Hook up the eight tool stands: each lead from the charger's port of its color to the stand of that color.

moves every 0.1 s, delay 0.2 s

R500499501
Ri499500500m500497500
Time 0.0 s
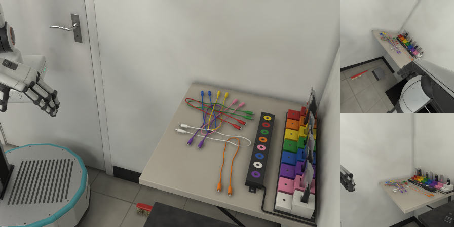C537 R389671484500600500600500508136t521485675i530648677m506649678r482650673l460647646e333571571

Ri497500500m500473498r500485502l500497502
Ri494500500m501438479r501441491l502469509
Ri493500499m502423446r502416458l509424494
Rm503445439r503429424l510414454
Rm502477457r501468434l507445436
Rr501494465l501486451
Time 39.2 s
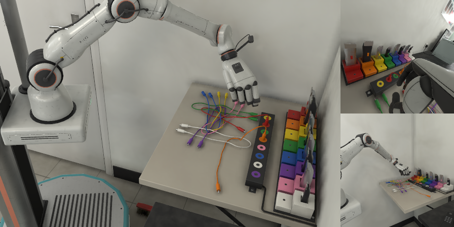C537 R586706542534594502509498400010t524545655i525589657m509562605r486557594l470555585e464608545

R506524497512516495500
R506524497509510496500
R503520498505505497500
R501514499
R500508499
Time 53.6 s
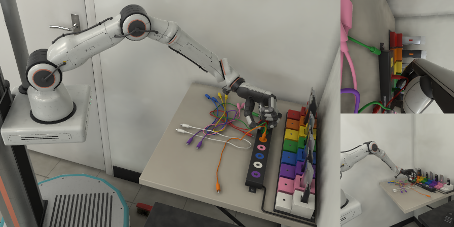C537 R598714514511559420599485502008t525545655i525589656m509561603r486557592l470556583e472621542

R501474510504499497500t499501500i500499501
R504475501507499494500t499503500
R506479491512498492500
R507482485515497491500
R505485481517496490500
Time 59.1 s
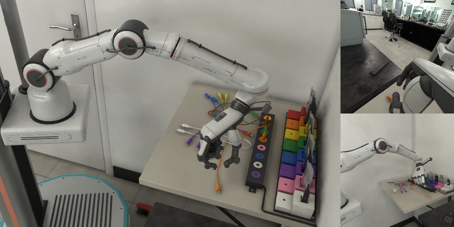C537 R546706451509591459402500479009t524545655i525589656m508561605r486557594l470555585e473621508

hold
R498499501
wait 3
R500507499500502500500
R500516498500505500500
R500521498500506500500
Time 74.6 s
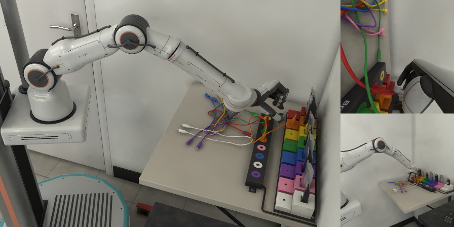C537 R616706531582557493514491599014t525541654i525591656m509562605r486557594l469556584e472616513

R471487494485477503500
R469490493484477505500
R468492493483478506500
R466495492482478507500
R466495492481478508500
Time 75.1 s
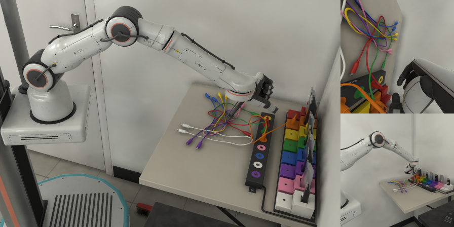C537 R601699530580559511474517595012t524543654i525591656m509562605r486557594l469556584e467610510

R465496491480479509500
R465497490480480510500
R464498489480481511500
R464500487480482513500
R463501485479483514500
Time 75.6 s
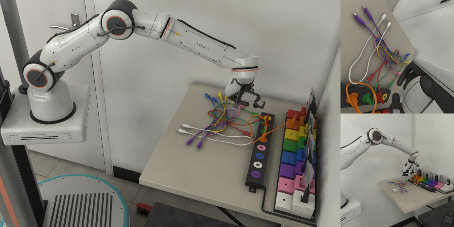C537 R581698526565574517437540566012t524543654i525591656m509562605r486557594l469556584e465605513

R464503484479485515500
R464505483479486517500
R463506483478487518500
R464507483478488518500
R465507483479488518500
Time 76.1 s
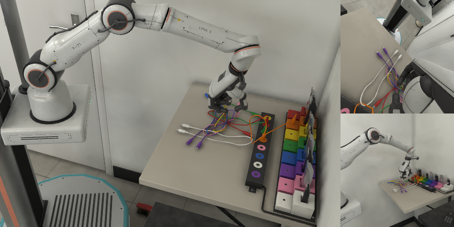C537 R558701516536593500410535524012t524543654i525591656m509562606r486557594l469556584e465605519

R466507482478488519500
R468507483479489519500
R471506485480489518500
R476504487483491515500
R482503490487493512500
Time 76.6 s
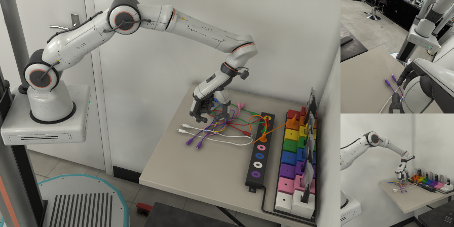C537 R541705507511596473401510496012t524543654i525591656m509562606r486557594l469556584e468610527

R489502493491496508500
R494501496495498504500
hold
hold
hold
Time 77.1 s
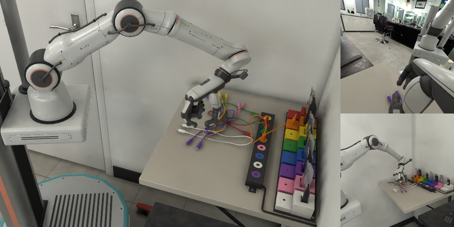C537 R534706502500590457401493486012t524543654i525591656m509562606r486557594l469556584e470613530

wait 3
R499500499
hold
R499499499
hold
hold
R499507498
R500515497
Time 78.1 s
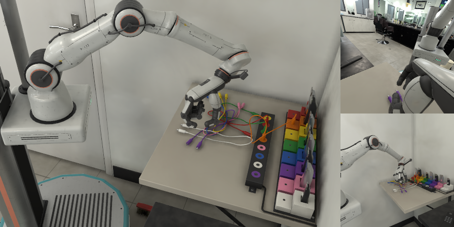C537 R534706502500590457401493486012t524543654i525591656m509562606r486557594l469556584e470613530

R500520497
R500519497499500500500
R499519497
R499520499
R499520499
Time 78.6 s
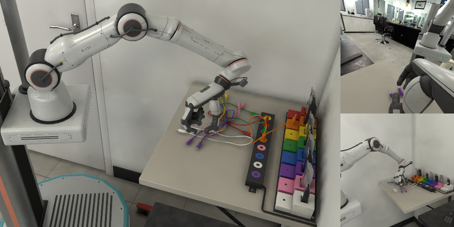C537 R534716501499590456401493486012t524543654i525591656m509562606r486557594l469556584e473618530

R499519499
R500515498
R500511497
R499508498
R499507500
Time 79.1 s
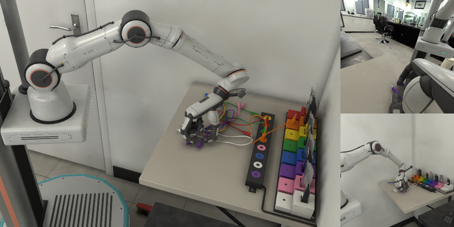C537 R534725500499590456401493486012t524543654i525591656m509562606r486557594l469556584e475623530

R499504500
Rt500500501
hold
hold
Rt500499501
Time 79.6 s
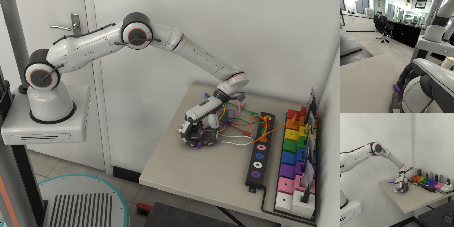C537 R534727500500590456401493486011t525544654i525591656m509562606r486557594l469556584e476624530

hold
Rt499503501i500496500
R499502500i500495500
Rt499504500i500495500
Ri500495500
R498502499501500501500i500495500
R498502499500500501500t500502501i501495500
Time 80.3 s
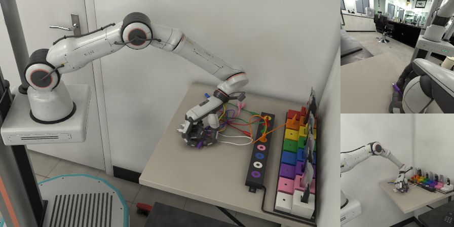C537 R534727500500590456401493486006t525547654i525586657m509562606r486557594l469556584e476624530

R498502499499500500500t500497501i501494500
R497502500500500500500t500501500i501496498m500500499r500500499l501500499
Rt500507497i501492495m500500496r500500496l501500497
Rt500514495i502489493m500499495l501501496
R499501499m500500495r500500496
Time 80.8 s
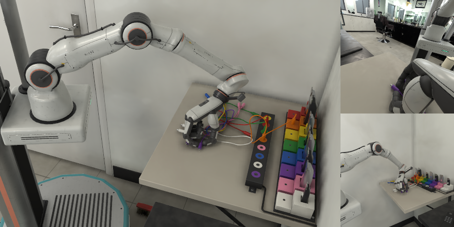C537 R534727500500590457401494486002t526548653i526580656m509562605r486557593l470556584e476624530

Rt501513496i502489495m500500495r500500496l501501496
Rm500500495r500500496
Ri502488494m500500496r500501496l500501497
Rt501513495m500500496r500501496l500500497
R498500499t502513494m500500496r500501496l500501497
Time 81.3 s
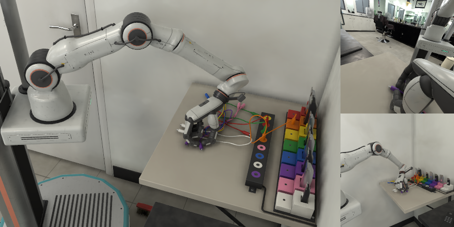C537 R534727500500590457401493486000t525552653i526578656m509561596r486557586l470558578e476624530

R499496499500501500500m500500496r499501496l500501497
R499492498500503498500
R500488498501506496500t502510496i502491496m500501497r499501497l500501497
R500488497503511493500t501505498i501495498m500502498r500502498l500501498
R501490495505518488500
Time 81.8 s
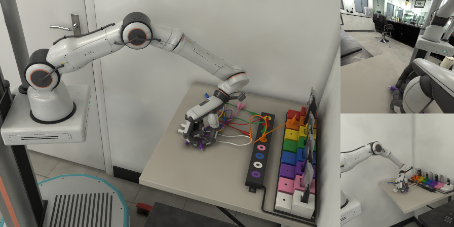C537 R534725499500590457401495489000t525552653i526578656m510562591r486558581l469559574e475622529

R500494493506523486500t501506497i501494497r500502499
R501494493507527485500t501508496i501493496
R502495494507528486500t502510496i502491496
R502495494507528487500t502511495i502490495
R502496494507529488500t502512494i502489494
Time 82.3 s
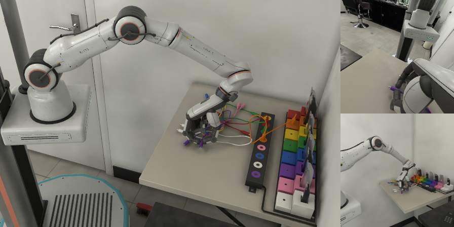C537 R536722497506593464406517529000t524552654i526579656m509563589r486561579l469560572e470613519

R503496493507530489500t503513493i502488493
R503497493507529490500t503515493i503486493
R503498493507530491500
R503497493508531492500
R504498493508530494500
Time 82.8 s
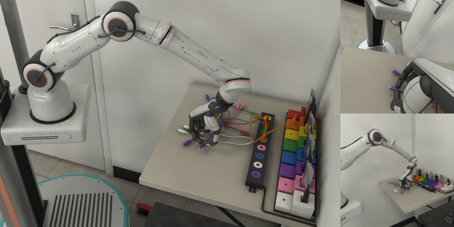C537 R538721494508595471441528576000t525552654i528578657m509563589r486561579l469560572e464606508

R504498493508530494500
R504499493508531495500
R504497492508532496500
R503498492508531497500
R504498491509531498500
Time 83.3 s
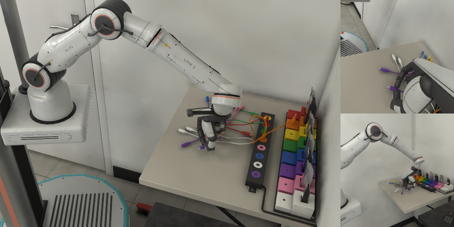C537 R540720491503598481496519598000t525553654i530579657m509563589r486561579l469560572e458601500

R504499491510531498500
R503499491510531499500
R503498491510531500500
R503498491510530500500t504514493
R502499491511531501500
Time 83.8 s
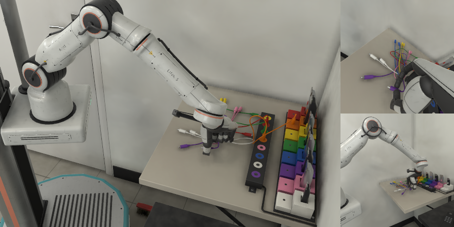C537 R542720487498600498553503585000t525553654i530579657m509563589r486561579l469560572e452597495

R502498490511531501500
R502499490512530502500
R502499490512530502500
R501499490512530502500
R501498489512528502500
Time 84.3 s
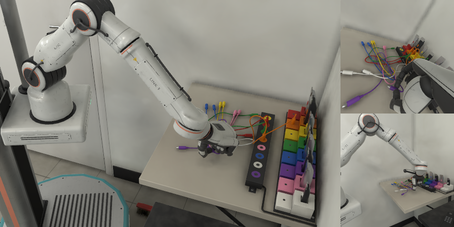C537 R544719483499598521591492541000t526553654i530579658m509563589r486561579l469560572e447594492

R502496489511524501500
R505491490506515499500
R509484491498503494500
R514477491491492490500t504514493i499486492
R517472491485483488500t503511494i498489493m500501499
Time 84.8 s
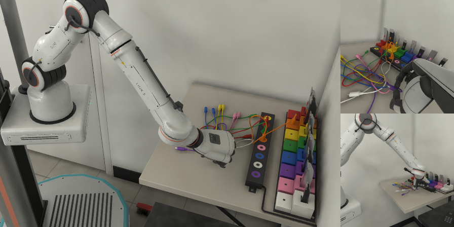C537 R547717478510593537599489500000t526553654i530579658m509563589r486561579l469560572e444592491

R518471491482479486500t504513494i499488493
R518474491482479486500t503515492i501488493
R518477490482479485500i502488494
R517483490483480485500
R517488489483481485500
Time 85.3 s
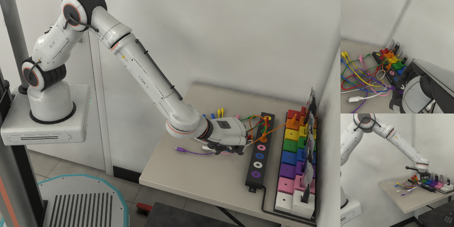C537 R558703472525596514588472537000t527552655i526578657m509564588r486561579l469560572e444592491

R517492489482481485500
R518494489482481484500
R517497489482482484500
R516500489482483485500
R516503490481483485500
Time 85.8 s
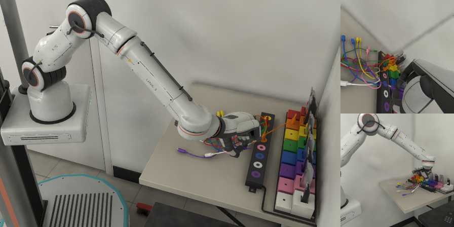C537 R570698465549587497558470576000t527552655i526578657m509564588r486561579l469560572e448597487

R515508490482485485500
R514514490483486486500
R511519492486489488500
R507521495491493492500
R503518497495496495500t499515493i503485492
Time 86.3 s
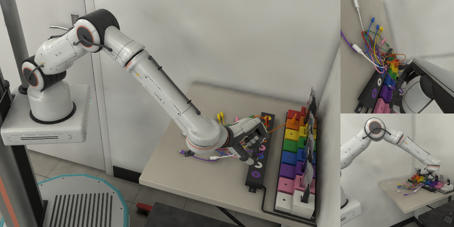C537 R580702459573567489526488596000t527552655i526578657m509564588r486561579l469560572e454607483

R501513498t499514493i503486492
R500509500499500499500t498512494i502488494
Rt499509496i502491496r499501499
Rt499507497i501493497
Rr500501500
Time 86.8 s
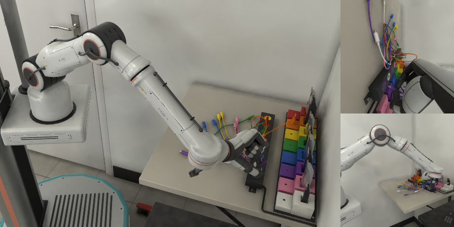C537 R582710458578561488520493598000t526552655i526578657m509564588r486561579l469560572e457611481

hold
hold
hold
R499499502
hold
hold
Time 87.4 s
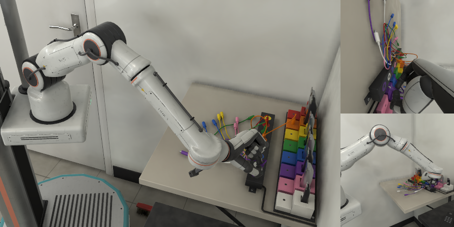C537 R582710458578562488521493598000t525552655i526578657m509564588r486561579l469560572e456611481

hold
R499502499
R499505498500499500500
R499506499
R499505500
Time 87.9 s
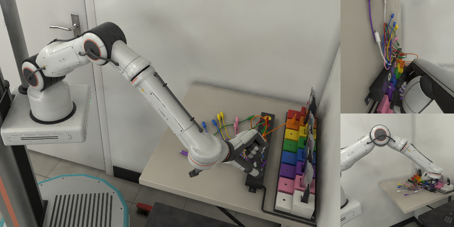C537 R582711458578562489520493598000t525552655i526578657m509564588r486561579l469560572e457612480

R498502500
R497501500
hold
R497499501
R496501502
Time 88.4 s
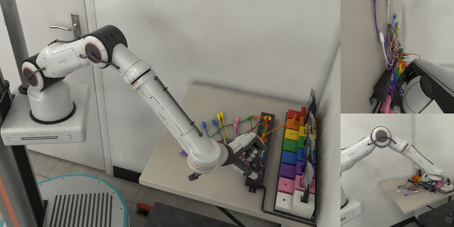C537 R581713457578562489520493598000t525552655i526578657m509564588r486561579l469560572e457613480

R494502503
R493502504t502508496i502492495m500500501
R493501504t502510495i502490494
R497500502t502511495i502489494
Rt502513494i502488493
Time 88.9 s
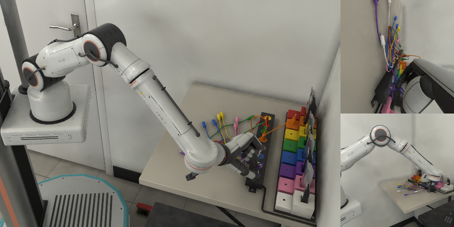C537 R579713458578561489520493598000t524552655i526578657m509564589r486561579l469560572e456611480

R500500501t503514493i503486492
Rt503516492i503485491
hold
hold
hold
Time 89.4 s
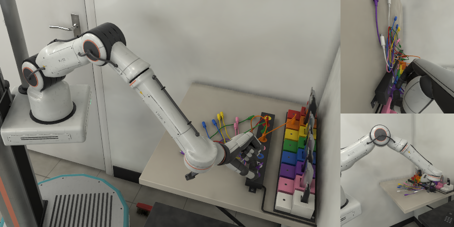C537 R579714458578562489520493598000t525552655i526578657m509564589r486561579l469560572e456612480

hold
R499498501
R499495500
R499493500t503514493i503487492
R500492500t502509495i502491495m500500499
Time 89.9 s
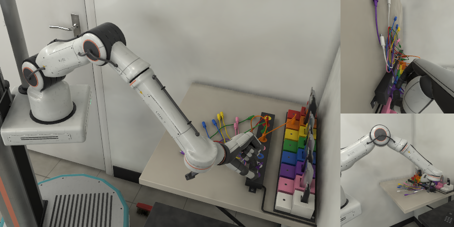C537 R579713458578562489520493598000t525552655i526578657m509564589r486561579l469560572e456611480

R501493501t501507496i501493496
R501493501t501507497
hold
hold
hold
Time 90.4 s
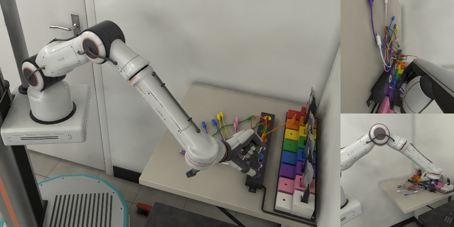C537 R579710458578562489520493598000t525551655i526578657m510564588r486561579l469560572e456610481

hold
R502500499
R505502499
R506504499
R505504499
R503503499
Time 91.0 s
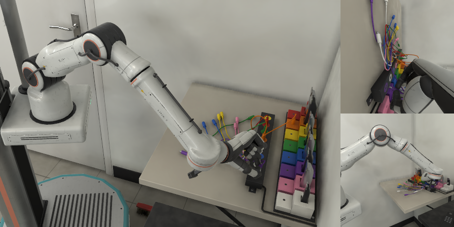C537 R581712458578562489520493598000t525551655i526578657m510564588r486561579l469560572e457612480

R500503500
R498503500
R497501500
R497500500
R496500500
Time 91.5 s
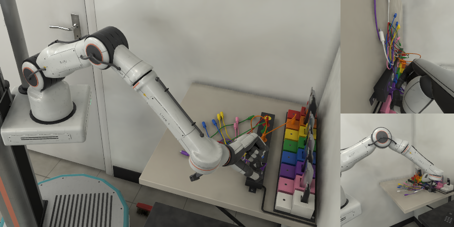C537 R582714457578562489520493598000t525551655i526578657m510564588r486561579l469560572e458614480

R495501501
R493502502t501509496i502492496m500500501
R493502503t501510495i502490495
R493502504t501512495i502489494
Rt502513494i502487493
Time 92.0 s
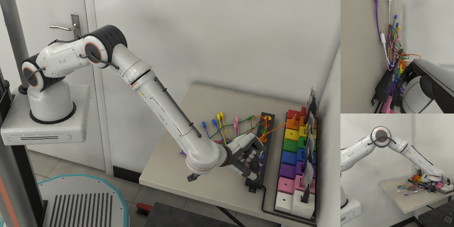C537 R580714458578561489520493598000t524552655i526578657m510564589r486561579l469560572e457613480

Rt502514493i503486492
R500500501t502516492i503484491
hold
Rt503516492
hold
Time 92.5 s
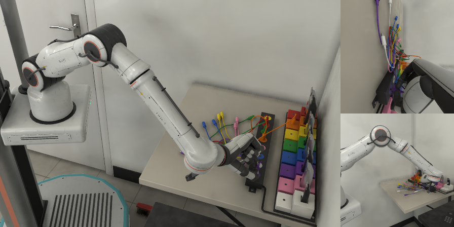C537 R579715458578562489520493598000t523552655i526578658m510564589r486561579l469560572e457612480

Rt504519490i504481488
R499500501499500499500t505528484i506473481m500499501r499500501l501499501
R498501501498500498500t506529483i507472480m500499500r499500500
R498502501498500498500t505530482i506471479
R498503501499500498500t506530482m500500499
R498505500
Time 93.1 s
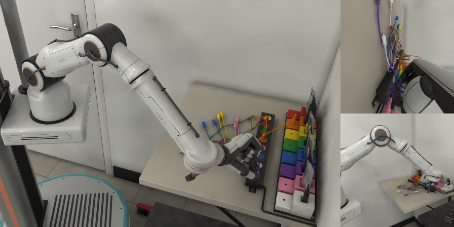C537 R579714458579560488520494598000t523552655i526578658m510563589r485561580l469559573e457612480

R498507499502500499500
R499508499503500499500
R498509499503500500500
R498511500503500500500
R498510500
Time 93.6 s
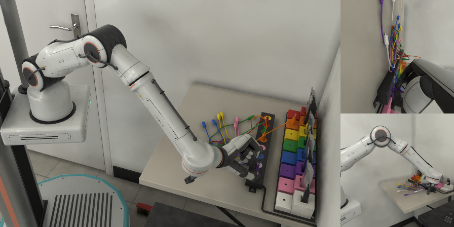C537 R579715458581558489519491598000t523553655i526579658m510564589r485561580l469559573e457614479

R498507500502500501500
hold
R499508500501500502500
hold
hold
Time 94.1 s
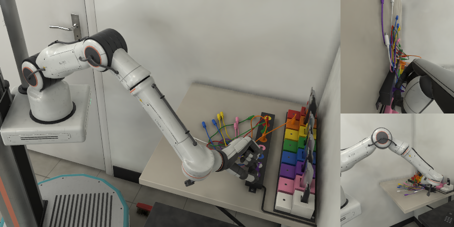C537 R579717458580559491520488597000t522553654i526579658m510564589r485561580l469559573e458615478

R499503500t505522488i505476485
R499500499500501500500t502508497i502491496l500501500
R500499499t500499500i500501500l500500501
R499499499500499500500t500498500l500499500
R496497500t500497500i500502500l501499500
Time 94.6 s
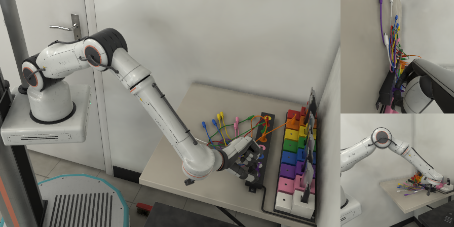C537 R579717458580560491520488597000t522553655i526580658m510564589r485561580l468559573e457615478

R493495501t500497500i500502500l501500500
R486490503t500494500i499506499m500499503r500499502l501500502
R480486505t501493500i498509498m500499508r500500505l501498505
R478482507500500501500t502496500i499507499m500497510r500498505l501499504
R479481511502500503500i500502499m499499510r501496506l502497505
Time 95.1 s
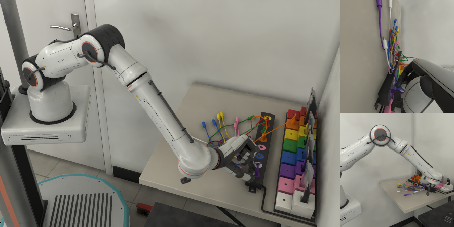C537 R574713459580559491520488597007t522546655i525587657m510563592r485560582l469558575e454609479

R483482519504501507500m499500508r501497506l501498505
R489484527506501512500m499501506r500499503
R495487534508502516500r500500503
R499489537509504517500r500500503l501500503
R502492539509507517500r500500503
